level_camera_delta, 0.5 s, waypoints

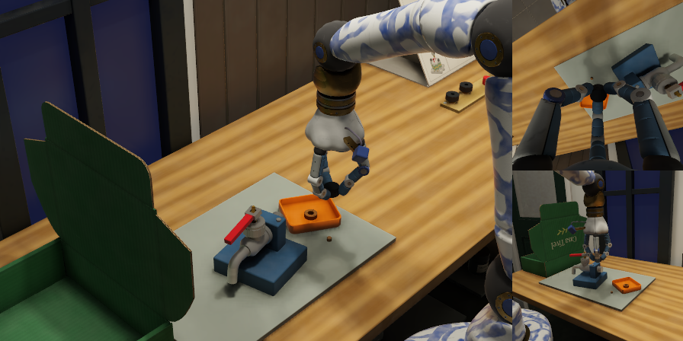R 117 797 1141, 1 100 0, -99 1 16, 19, tips 0 -16 146, 16 10 146, -16 10 146. Base. Camera 957, -1 56 83, 100 1 0

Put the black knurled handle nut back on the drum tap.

R461477487499387500485t500514493i482489490m518489489
